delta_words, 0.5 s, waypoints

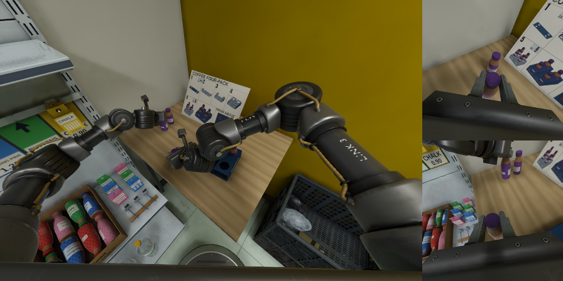R -154 467 371, -57 56 60, 73 0 69, 29. L -276 466 628, -3 54 84, 100 0 3, 29. Base. Head 1 47. Camera 619, 0 73 68, 100 0 0

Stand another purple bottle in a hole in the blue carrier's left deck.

R left 7 up 89 away 53 cw 2 close 29 L left 27 up 14 near 84 tipaway 3 cw 11 tipleft 7 close 29 B500500500
